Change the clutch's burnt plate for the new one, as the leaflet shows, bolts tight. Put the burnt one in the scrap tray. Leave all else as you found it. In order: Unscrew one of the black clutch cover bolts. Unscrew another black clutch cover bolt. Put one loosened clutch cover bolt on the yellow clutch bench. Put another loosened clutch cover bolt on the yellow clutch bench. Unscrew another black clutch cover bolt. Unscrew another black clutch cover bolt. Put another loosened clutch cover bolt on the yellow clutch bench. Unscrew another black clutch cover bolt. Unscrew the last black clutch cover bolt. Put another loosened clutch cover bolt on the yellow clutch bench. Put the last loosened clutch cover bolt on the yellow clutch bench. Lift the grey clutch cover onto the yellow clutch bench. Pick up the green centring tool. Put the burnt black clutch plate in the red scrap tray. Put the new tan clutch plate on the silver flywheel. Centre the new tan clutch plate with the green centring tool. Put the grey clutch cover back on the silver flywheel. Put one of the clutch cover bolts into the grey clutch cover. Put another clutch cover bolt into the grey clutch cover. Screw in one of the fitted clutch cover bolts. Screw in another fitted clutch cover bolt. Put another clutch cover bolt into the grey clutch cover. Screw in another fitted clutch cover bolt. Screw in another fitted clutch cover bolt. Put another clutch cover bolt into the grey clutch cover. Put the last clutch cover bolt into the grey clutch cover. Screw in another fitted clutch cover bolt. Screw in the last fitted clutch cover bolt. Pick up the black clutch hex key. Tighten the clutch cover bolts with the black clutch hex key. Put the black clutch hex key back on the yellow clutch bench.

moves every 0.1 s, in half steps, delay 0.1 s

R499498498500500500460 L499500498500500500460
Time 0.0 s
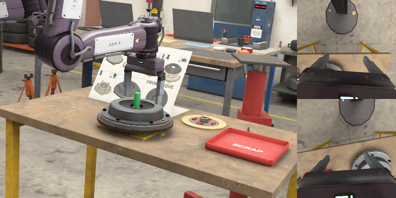C514 R502581571500600500420500560110e450537501 L428568591500600500420500560110e347533556

R503496503505500496460 L507496502503500495460
R510492512511500491460 L518492506507500486460
R519488526523500484500 L532490513513500471500
R529482538536500475460 L548486520521500454500
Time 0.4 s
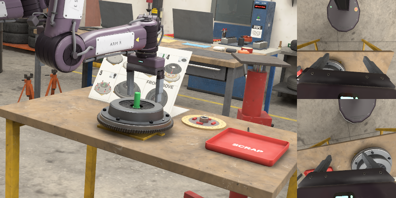C514 R504580573505600506420500560090e451537500 L431567593508600503420504560109e346533556

R533476543544500468460 L556480523526500444460
R532474544547500466460e627472384 L557476525527500441460
R526478538541498474466e616462408 L551478520523500450460
R519484526527498483500e582466452 L537484513516500466462
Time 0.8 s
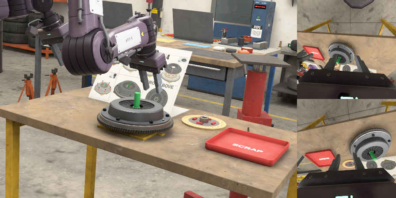C514 R512575583529588538420500560026e476532475 L444562598549584521427527563044e336527549

R513488518515500490500 L520490512509500482500
L506496508504500492500
hold
hold
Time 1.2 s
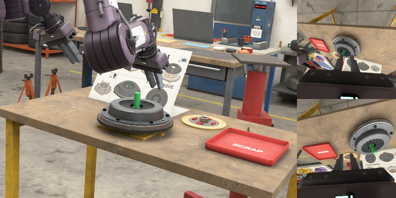C514 R514574586533584544420500560020e481530473 L447561600556579524430530564020e335526548

hold
hold
hold
R497498500 L497500497
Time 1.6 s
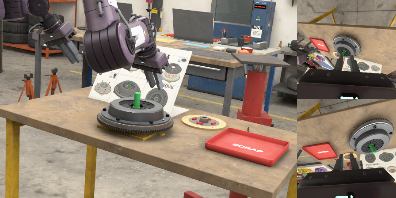C514 R514574585533584544420500560020e481530473 L447561600556579524430530564020e335526548

hold
hold
R497498497
L499498498
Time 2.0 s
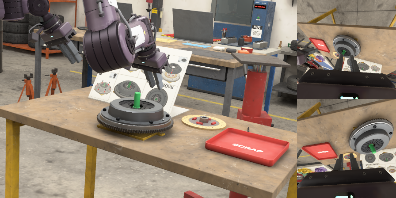C514 R513573586533584544420500560020e481530473 L447561600556579524430530564020e335526548

Le498502510
Le485502541
Le474500571
Le473494583
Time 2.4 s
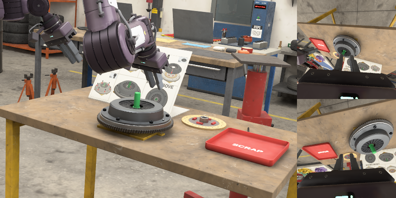C514 R514573585533584544420500560020e481530472 L447561599556579524430530565020e331526557

Le476490583
Le481486584
Le485484582
Le491480580
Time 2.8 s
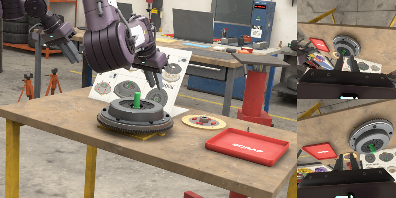C514 R513573586533584544420500560020e481530472 L447561600556579524430530564020e327524571

Le496478576
Le500476575
Le503474573
Le508472569
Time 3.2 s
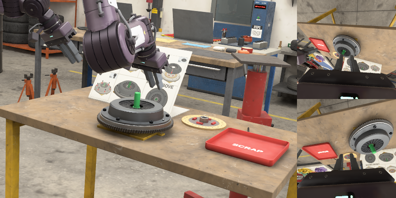C514 R513573586533584544420500560020e481530472 L447561600556579525430530564020e326517594

Le511470563
Le514468561
Le516468557
Le518470553
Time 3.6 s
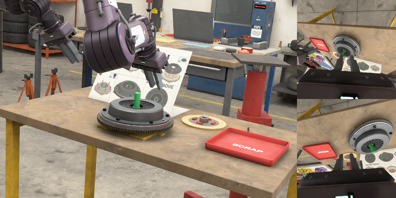C514 R513573586533584544420500560020e481530472 L447561600556579525430530564020e328511604

Le520470549
Le520468546
Le522468542
Le522470539
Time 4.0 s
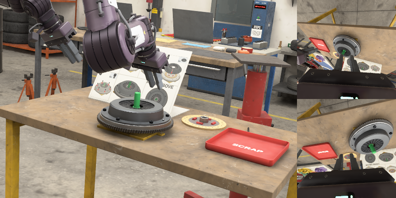C514 R513573586533584544420500560020e481530472 L447561600556579524430530564020e332504616

Le524470538
Le525468536
Le525468534
Le527468532
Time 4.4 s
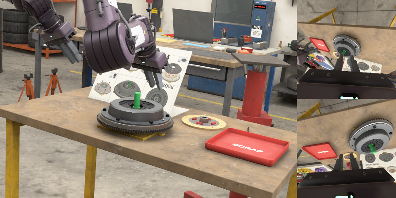C514 R513573586533584544420500560020e481530472 L447561600556579524430530564020e339495626

Le528466531
Le533464530
Le534464529
Le525474521
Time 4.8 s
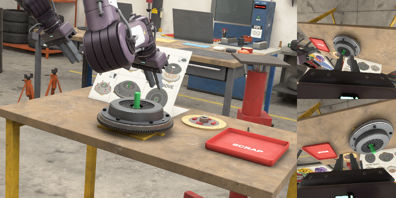C514 R513573586533584544420500560020e481530472 L447561600556579524430530564020e344489631

hold
hold
hold
Re524490501
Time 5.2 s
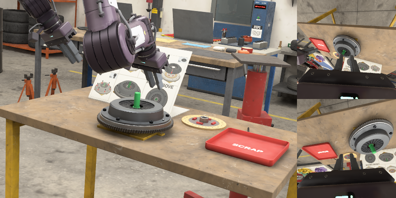C514 R513573586533584544420500560020e481530472 L447561600556579524430530564020e347486634

Re551478499
Re564474501
Re562472506
Re559470508
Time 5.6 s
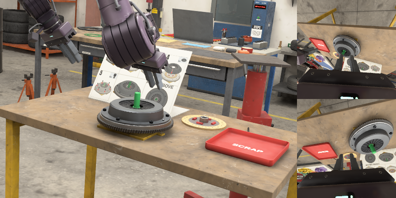C514 R513573586533584544420500560020e494524472 L447561600556579524430530564020e347486633

Re560466512
Re560466515
R497498500e555464519
Re551462520
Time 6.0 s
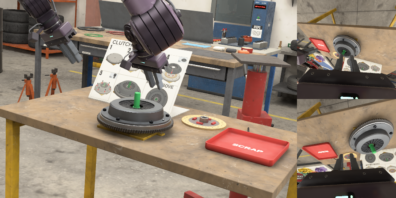C514 R513573585533584544420500560020e505518474 L447561600556579524430530564020e347486633

Re549460521
Re546460524
Re542462525
Re539460525
